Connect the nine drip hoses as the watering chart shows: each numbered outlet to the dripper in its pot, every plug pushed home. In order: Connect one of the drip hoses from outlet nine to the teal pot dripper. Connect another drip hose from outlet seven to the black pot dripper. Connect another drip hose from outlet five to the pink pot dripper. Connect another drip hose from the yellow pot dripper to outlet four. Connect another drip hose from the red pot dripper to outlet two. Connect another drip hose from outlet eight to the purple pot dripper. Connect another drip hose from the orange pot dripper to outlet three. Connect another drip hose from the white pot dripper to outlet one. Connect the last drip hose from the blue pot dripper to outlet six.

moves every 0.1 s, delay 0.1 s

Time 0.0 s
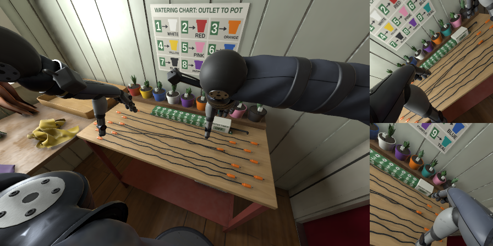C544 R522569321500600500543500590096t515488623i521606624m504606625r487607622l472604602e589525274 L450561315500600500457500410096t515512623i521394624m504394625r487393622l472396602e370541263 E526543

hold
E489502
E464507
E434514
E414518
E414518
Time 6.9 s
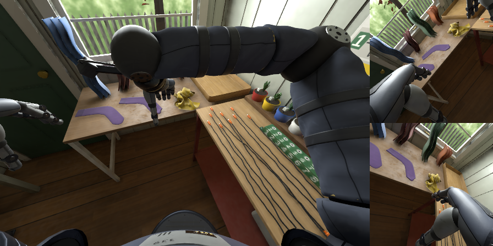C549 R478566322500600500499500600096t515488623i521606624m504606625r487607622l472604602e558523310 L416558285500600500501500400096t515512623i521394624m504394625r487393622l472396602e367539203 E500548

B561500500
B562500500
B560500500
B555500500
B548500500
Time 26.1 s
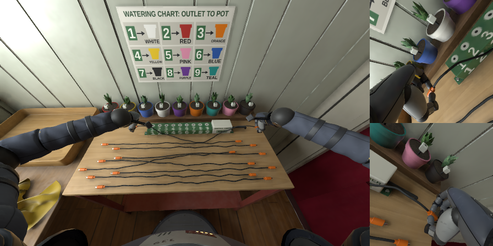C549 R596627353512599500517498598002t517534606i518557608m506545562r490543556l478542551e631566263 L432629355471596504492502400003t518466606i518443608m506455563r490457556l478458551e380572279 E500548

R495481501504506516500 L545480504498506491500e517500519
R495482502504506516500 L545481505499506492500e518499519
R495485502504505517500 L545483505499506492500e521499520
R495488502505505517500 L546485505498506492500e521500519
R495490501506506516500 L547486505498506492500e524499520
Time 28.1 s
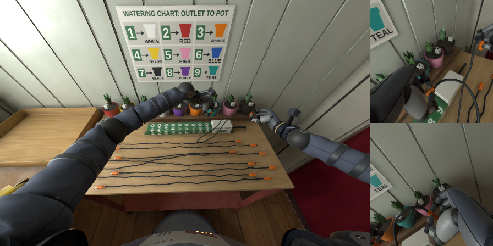C549 R580608358427540555560498580002t517534606i518557608m506545562r490543556l478542551e636569244 L534616366539589476450499414002t517466606i519443608m506455563r490457556l478458551e438582308 E500548

L495523503492499484500t501494497i500508495
L495520503492499485500t501498499i500506497
L496517502492500486500
L497514501493500488500
L498512501494499490500i501506496
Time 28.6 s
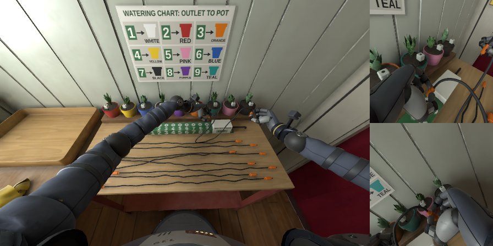C549 R580607359426534558561498579002t517534606i518557608m506545562r490543556l478542551e635573243 L533627367562569464450500413002t516466606i519443608m506455563r490457556l478458551e440594302 E500548

L498509501496499492500
L498507500497500494500
L499504500498500497500
hold
hold
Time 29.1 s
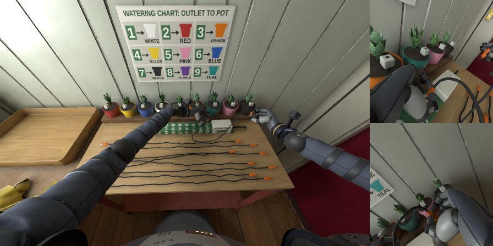C549 R580607359426535558561498579002t517534606i518557608m506545562r490543556l478542551e635573243 L533631367571557459451500413002t517466606i518443608m506455563r490457556l478458551e443599299 E500548

hold
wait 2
L499499500
hold
L500499500
hold
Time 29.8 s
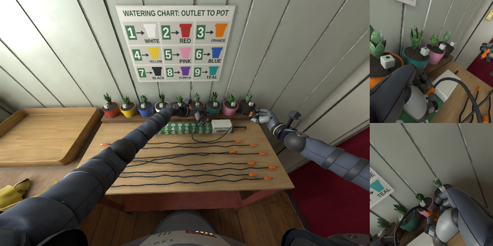C549 R580607359426534558561498579002t517534606i518557608m506545562r490543556l478542551e635573243 L533631367571557459451500413002t517466606i518443608m506455563r490457556l478458551e443599299 E500548

hold
L500503500499500498500
L501507499498500496500
L501507499498500497500
L500504500
L499503500
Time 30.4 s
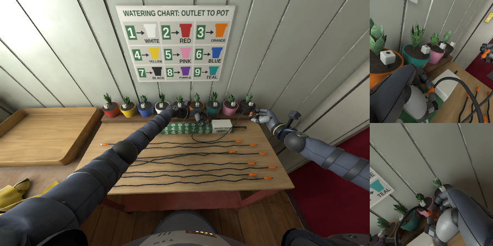C549 R580607359426535558561498579002t517534606i518557608m506545562r490543556l478542551e635573243 L533633367573553458451500413002t517466606i518443608m506455563r490457556l478458551e445600298 E500548

L499503500501500500500
L499503500504500502500
L500503500506500504500t500496498i501507496
L499503500504500503500t500495498
R500500500 L499502500t500494497i502509495
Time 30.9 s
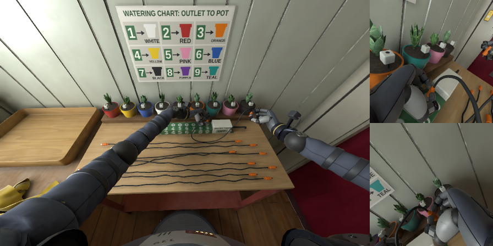C549 R580607359426534558561498579002t517534606i518557608m506545562r490543556l478542551e635573243 L533634367572558461450503413003t518466606i518443607m506455563r490457556l478458551e444600298 E500548

Lt500493497
Lt500492496i502510494
Lt500490495i502511493
Lt500488494i502513492
L499502500502500499500t501482490i504518487m500500501
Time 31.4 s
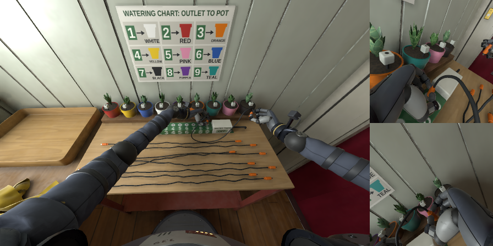C549 R580607359426534558561498579002t517534606i518557608m506545562r490543556l478542551e635573243 L533634367571559461450504413002t518466606i519443607m506455563r490457556l478458551e444600298 E500548

L498503501505500498500t501481489i502518487
L499505501505500498500t501480488i502519486
L499507501503500498500i504520486m500500499
L499508500502500498500
L499509500502500499500
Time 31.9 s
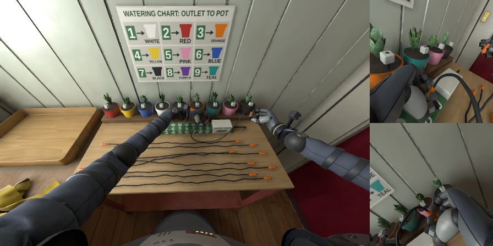C549 R580607359426534558561498579002t517534606i518557608m506545562r490543556l478542551e635573243 L533635368573558465450511414002t519467607i519444607m506455563r490457556l478458551e444602297 E500548

L499511500502500499500
L499512500502500499500
hold
R500500501 L499508500
hold
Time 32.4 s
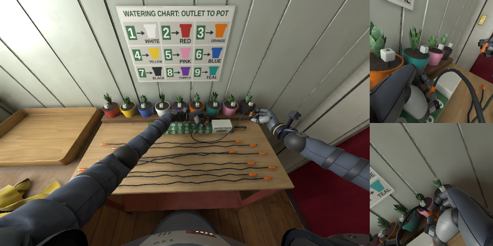C549 R580607359426534558561498579002t517534606i518557608m506545562r490543556l478542551e635573243 L533636368575558467451515414002t520466607i519444607m506455562r490457556l478458551e445604296 E500548

hold
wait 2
R496489505502500503500e498507500 L499504500t499484491i503515490
R490479511504499505500e495514504 L499500499500500500500t499494497i501506497
R480483521502499503500e492516518 Lt500501500i500499500
R471490529499499500500e488516533 L500500500t500503500i500498500
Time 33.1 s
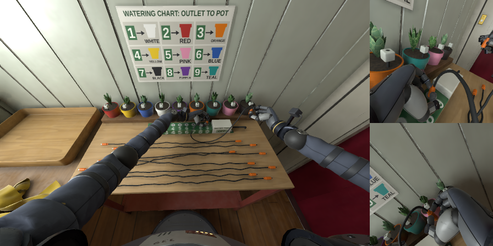C549 R577602361425530558561498579002t517534606i518557608m506545562r490543556l478542551e634576243 L532636367575558467450515414002t520467607i519444607m506455562r490457556l478458551e444604295 E500548

R465497533498499497500i501493496 L500500500t501504501i500497500
R464502534497498495500t501504498i502492495 L500498500t500505501i499496500
R465505533496498495500t501506498i502491495 L499491500t499502500i499494500m500501505r500502504l501502502e492497503
R467507531497499496500t501507497i502490494 L497482500t498500499m500502507r500501503l500501503e486494504
R470510528498501497500t501508496i502490493 L493470499501500502500t498499499m500501508r500502507l500502506e479491505
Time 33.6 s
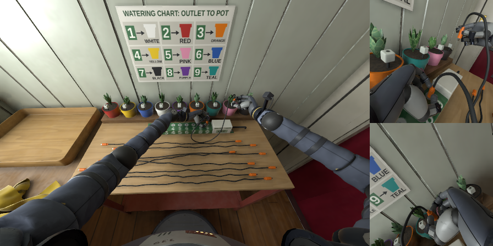C549 R559601378424536555558498581002t517534606i519556608m506545562r490543556l478542551e625584265 L532634367575558467451515414010t520472607i518438607m506455563r490458557l478459552e443603296 E500548

R474511524t501509496i502489492 L489461498502499505500m500500506r500500504e472487507
R478512518501502501500 L487456494502495510500m500500505r500500504l500500503e464480509
R483512514502503502500 L485456490502492514500r500500502l501500502e461472511
R488510510501503502500 L474466487503492515500r500500502e459473506
R491507507501502502500t501505499i497492495 L461479487503492515500e458478499
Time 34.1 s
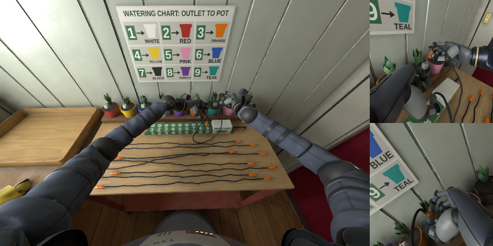C549 R545608390426537556560498580001t517534606i523556608m506545562r490543556l478542551e612593278 L526614365568569474455511411010t518471606i518435607m506457574r490459564l478460558e426594300 E500548

R495504503t502502500i497494496r500501499 L454488488503492514500r500501501l500500501e459483493
R498502501i498494496 L451493489503493513500r500501501e461486489
L450496489503494512500e463487487
L450498489503494512500
L450500490502495512500
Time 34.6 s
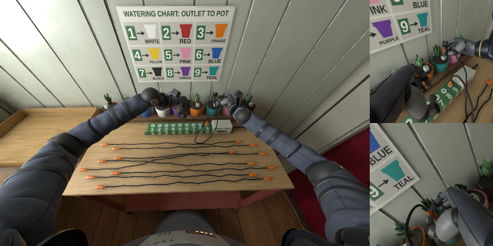C549 R543610393426535558561499579002t518533607i519556608m506545562r490544556l478542551e608596279 L501608359550586489466508406010t518471606i518435607m506457574r490460566l479461559e404585295 E500548

L450501490502495512500
L450502490502494512500
L450503490502494513500
L451504490502495513500
L451506490502495512500e475485478
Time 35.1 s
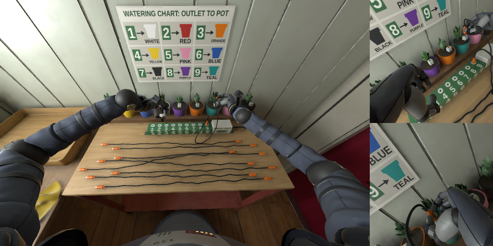C549 R543610393426535558561498579002t518533607i519556608m506545562r490544556l478542551e608596279 L472609353529596499476506403010t518471606i518435607m506457574r490460566l479461559e387579284 E500548

L451507491501495512500e477485478
L451507491501495512500
L451509490501494512500
L452510490501494512500
Rt499504498 L452511490501495512500
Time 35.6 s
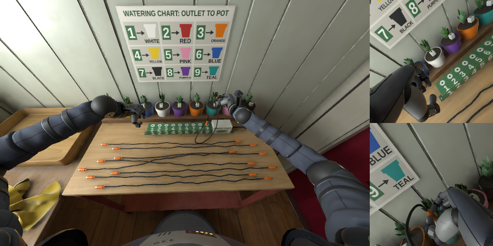C549 R543610393426535558561498579002t518533607i519556608m506545562r490544556l478542551e608596279 L443613348506600503485504401010t518471606i518435607m506457574r490460566l479461559e374572271 E500548

L452512491500495512500
L452513491500495512500
L453515491500495512500
L454516491500494512500
L454517491500494512500
